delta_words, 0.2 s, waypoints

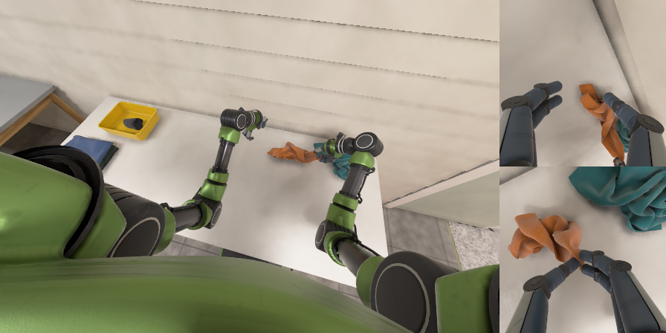R 346 685 422, -2 98 22, 90 11 -43, 0, tips 0 -13 145, 12 3 146, -12 4 145. L 33 634 544, 16 94 31, 77 -32 55, 60, tips 0 39 145, 12 -38 147, -12 -38 146. Base. Camera 1645, 0 88 48, 100 0 0

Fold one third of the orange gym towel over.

R left 11 up 43 away 11 tipaway 1 cw 1t500518492i500486493m500490496 L left 10 up 9 near 7 tipaway 0 open 1t500500499i500500500m500499500 B500499500
